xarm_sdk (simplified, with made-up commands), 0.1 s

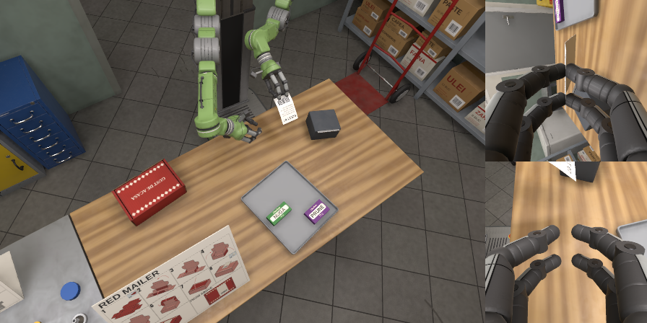R 598 -250 1008, 0 77 -64, 100 0 0, 11, tips 18 -14 146, 18 14 147, -18 14 147, -18 -14 147. L 521 -77 1042, 91 1 -43, -43 0 -91, 0, tips 18 5 146, 18 -6 146, -18 -6 147, -18 6 146. Base. Camera 1146 -649 2009, -39 26 -88, 48 88 4
right.set_servo_cartesian([598.2, -250.1, 1008.0, -179.9, -50.1, 89.9])
right.set_gripper_position(77)
right.move_thumb(18.4, -13.7, 146.4)
right.move_index(18.4, 13.7, 146.5)
right.move_middle(-18.4, 13.7, 146.8)
right.move_ring(-18.4, -13.8, 146.7)
left.set_servo_cartesian([521.3, -76.8, 1041.7, -115.2, 0.2, -89.7])
left.set_gripper_position(0)
left.move_thumb(18.4, 4.7, 146.2)
left.move_index(18.4, -6.5, 146.0)
left.move_middle(-18.4, -5.6, 146.5)
left.move_ring(-18.4, 5.8, 145.6)
base.move(0.0, 0.0, 0.0)

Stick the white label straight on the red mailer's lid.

right.set_servo_cartesian([598.6, -251.0, 1007.6, -179.9, -50.1, 89.9])
right.set_gripper_position(80)
right.move_thumb(18.4, -13.9, 146.5)
right.move_index(18.4, 14.0, 146.7)
right.move_middle(-18.4, 14.2, 146.7)
right.move_ring(-18.4, -13.9, 146.6)
left.set_servo_cartesian([521.7, -77.7, 1041.4, -115.2, 0.3, -89.7])
left.move_thumb(18.5, -6.0, 140.9)
left.move_index(18.4, 9.0, 138.4)
left.move_middle(-18.4, 11.5, 138.4)
left.move_ring(-18.4, -8.3, 139.2)
base.move(-2.8, -50.0, 0.7)
